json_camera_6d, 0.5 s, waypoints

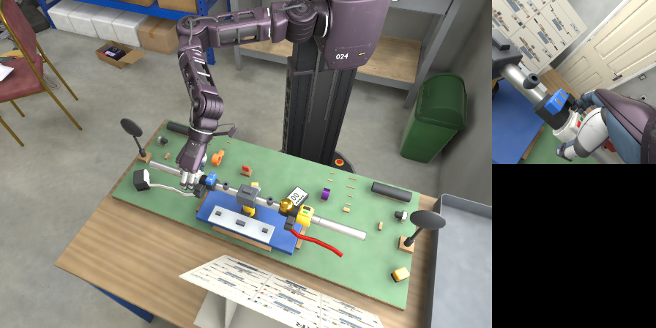R -138 38 877, -8 61 79, -41 70 -59, 57, tips 11 4 104, 20 73 105, 5 74 105, -8 35 53, -18 33 47. Base. Camera 1725, -5 -59 -80
{"arm": {"position": [-0.138, 0.038, 0.877], "rotation": [0.907, 0.372, -0.194, -0.412, 0.698, -0.586], "gripper": 0.057, "thumb": [0.011, 0.004, 0.104], "index": [0.020, 0.073, 0.105], "middle": [0.005, 0.074, 0.105], "ring": [-0.008, 0.035, 0.053], "little": [-0.018, 0.033, 0.047]}, "base": [0.000, 0.000, 0.000]}

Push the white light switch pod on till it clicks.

{"arm": {"position": [-0.165, 0.027, 0.888], "rotation": [0.831, 0.421, -0.363, -0.554, 0.682, -0.477], "gripper": 0.056, "thumb": [0.012, 0.004, 0.104], "index": [0.020, 0.073, 0.105], "middle": [0.006, 0.073, 0.105], "ring": [-0.008, 0.034, 0.055], "little": [-0.018, 0.033, 0.049]}, "base": [0.000, 0.000, 0.000]}
